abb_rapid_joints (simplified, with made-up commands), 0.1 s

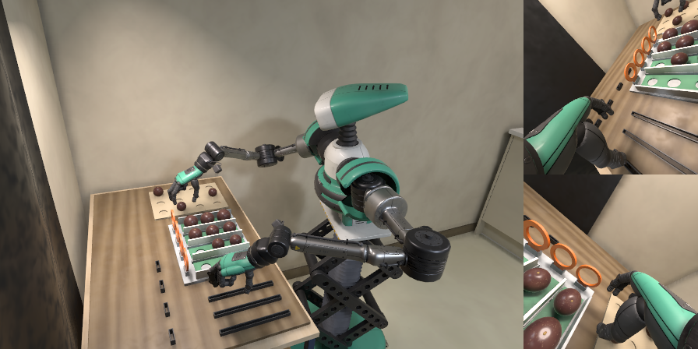R joints 63 31 -47 95 39 -73 27, 623 -98 964, 13 3 -99, 95 30 13, 60, tips 15 10 124, 24 84 125, 7 84 125, -10 40 66, -21 39 59. L joints 86 98 -79 118 91 -46 0, 465 378 978, 9 -3 -100, -94 34 -10, 71, tips 14 -4 125, 24 -90 126, 7 -89 125, -10 -40 66, -21 -39 59. Torso joints 243. Base. Camera 501 1096 1681, -13 -88 -45, -99 12 4
T_ROB_R: MoveAbsJ [62.6,31.3,-46.7,95.0,39.5,-73.5,27.4], v10, fine, tool0;
T_ROB_R: g_MoveTo 59.5;
T_ROB_R: Set_thumb [14.6,9.5,124.2];
T_ROB_R: Set_index [24.0,84.2,125.2];
T_ROB_R: Set_middle [6.7,83.9,125.2];
T_ROB_R: Set_ring [-9.8,40.1,65.6];
T_ROB_R: Set_little [-21.3,38.6,59.3];
T_ROB_L: MoveAbsJ [85.8,98.4,-79.3,117.5,91.3,-45.9,-0.5], v10, fine, tool0;
T_ROB_L: g_MoveTo 70.8;
T_ROB_L: Set_thumb [14.5,-3.7,124.7];
T_ROB_L: Set_index [24.1,-89.6,125.7];
T_ROB_L: Set_middle [6.7,-89.5,125.1];
T_ROB_L: Set_ring [-9.6,-39.9,65.7];
T_ROB_L: Set_little [-21.4,-39.0,59.3];
Set_torso [242.7];
Set_base [0.0,0.0,0.0];

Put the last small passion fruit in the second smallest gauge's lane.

T_ROB_R: MoveAbsJ [63.0,32.8,-44.7,90.2,38.5,-71.1,27.0], v300, fine, tool0;
T_ROB_R: g_MoveTo 59.4;
T_ROB_R: Set_thumb [14.6,9.4,124.2];
T_ROB_R: Set_index [23.9,83.8,125.2];
T_ROB_R: Set_middle [6.7,84.1,125.2];
T_ROB_R: Set_ring [-9.8,40.1,65.8];
T_ROB_R: Set_little [-21.1,38.6,59.3];
T_ROB_L: g_MoveTo 70.9;
T_ROB_L: Set_thumb [14.7,-3.4,124.5];
T_ROB_L: Set_index [24.0,-89.7,125.7];
T_ROB_L: Set_middle [6.6,-89.5,125.1];
T_ROB_L: Set_ring [-9.7,-40.1,65.0];
T_ROB_L: Set_little [-20.8,-39.1,58.4];
Set_base [-0.1,-0.1,0.0];
